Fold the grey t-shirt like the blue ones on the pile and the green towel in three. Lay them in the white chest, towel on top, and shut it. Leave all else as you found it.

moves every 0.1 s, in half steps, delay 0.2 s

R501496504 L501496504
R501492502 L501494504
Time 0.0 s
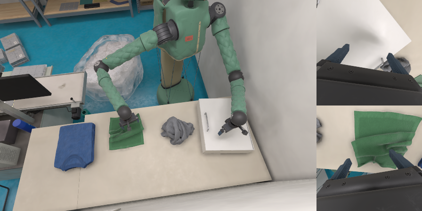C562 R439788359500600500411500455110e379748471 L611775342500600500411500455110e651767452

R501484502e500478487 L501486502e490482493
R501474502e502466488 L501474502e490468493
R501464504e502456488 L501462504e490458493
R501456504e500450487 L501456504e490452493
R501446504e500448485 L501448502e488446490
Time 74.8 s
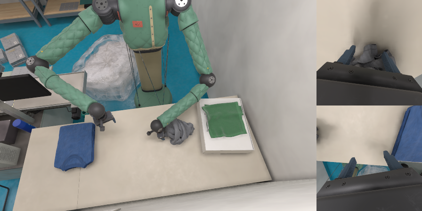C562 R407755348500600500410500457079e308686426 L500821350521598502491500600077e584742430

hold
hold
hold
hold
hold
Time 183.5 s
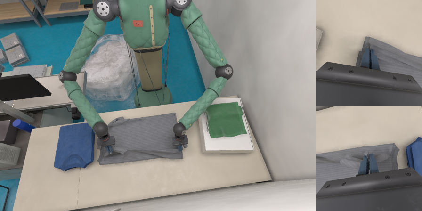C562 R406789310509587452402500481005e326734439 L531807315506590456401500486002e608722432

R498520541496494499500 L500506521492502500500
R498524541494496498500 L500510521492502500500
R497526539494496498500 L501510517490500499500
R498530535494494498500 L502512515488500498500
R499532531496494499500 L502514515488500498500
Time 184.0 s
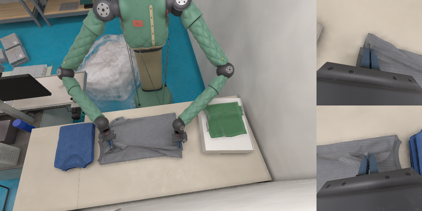C562 R405795321512585449403500478005e319734448 L531809321507585448401500487002e611725437

R499536529496494501500 L500514515490500499500
R500536527494494500500 L500514513490500499500
R500536527494494498500 L500516513488500498500
R501536525494494498500 L500516513488500498500
R499538523494496498500 L501518511492500500500
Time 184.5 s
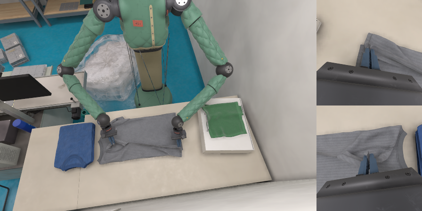C562 R404806329515582445404500472005e317737456 L530814324508580440401500487002e612729442

R500538519494500498500 L502518507494500500500
R500534513496500499500 L503514505494500500500
R501524509496500499500e511512497 L501512504e487506494
R500512506 L501506502
hold
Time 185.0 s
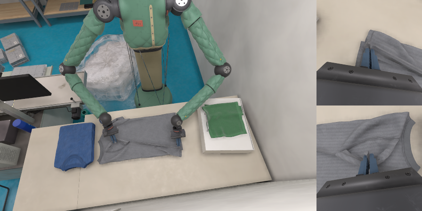C562 R404816334518579442405500470005e317741462 L530819326509575434401500487002e611734446

hold
hold
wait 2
L503498503
hold
hold
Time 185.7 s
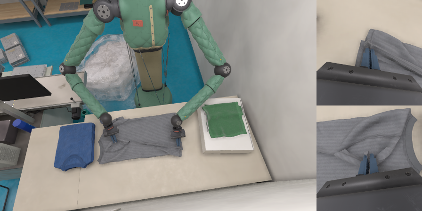C562 R404818335519579441405500470005e317741462 L530820326508574434401500487002e611734445

hold
R502486494501500502500 L500492500502500501500
R502474486503502503500 L501486496504500499500
R503464478506504502500 L503480490506500500500
R504456474506506502500 L504476489508500500500
R505450470506506502500 L502472486510500501500
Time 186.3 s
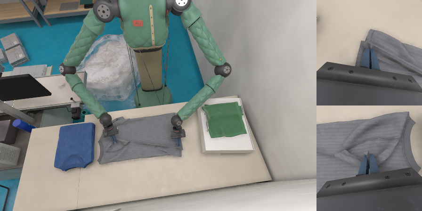C562 R404816333517580442404500471005e317740461 L530819326509575435401500487002e611733444

R505450470506504502500 L502472488510500501500
R504454468508504502500 L504474487510500501500
R504460466508504502500 L503476484510500501500
R506466460508504502500 L503482482510500501500
R507472458508504502500 L505486478510500501500e480482469
